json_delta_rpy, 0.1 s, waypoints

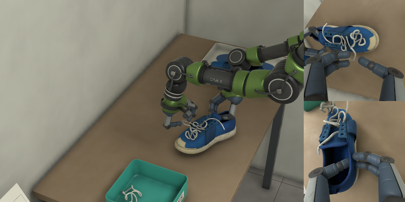R 486 16 54, 37 55 -75, 82 -57 -1, 1, tips 0 -11 128, 12 5 129, -12 8 131. L 552 155 113, -18 -38 -91, 47 78 -42, 17, tips 0 17 129, 12 -17 130, -12 -17 130. Base. Camera 23 1438 1213, 37 -72 -59, -89 -45 -1

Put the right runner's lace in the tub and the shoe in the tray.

{"right": {"position": {"x": -3.1, "y": -1.5, "z": -6.7}, "rotation": {"roll": 0.4, "pitch": -0.6, "yaw": 0.8}, "thumb": {"thumb_x": 0.0, "thumb_y": 14.6, "thumb_z": -9.4}, "index": {"index_x": 0.0, "index_y": -9.5, "index_z": -5.7}, "middle": {"middle_x": 0.0, "middle_y": -14.2, "middle_z": -8.9}}, "left": {"position": {"x": -3.3, "y": -5.7, "z": -14.9}, "rotation": {"roll": -1.8, "pitch": -2.8, "yaw": 1.4}, "grip": 0.11, "thumb": {"thumb_x": 0.0, "thumb_y": -0.7, "thumb_z": 0.8}, "index": {"index_x": 0.0, "index_y": 1.7, "index_z": 0.9}, "middle": {"middle_x": 0.0, "middle_y": 1.7, "middle_z": 0.9}}, "base": {"forward": -0.2, "left": 0.0, "turn_left": 0.0}}
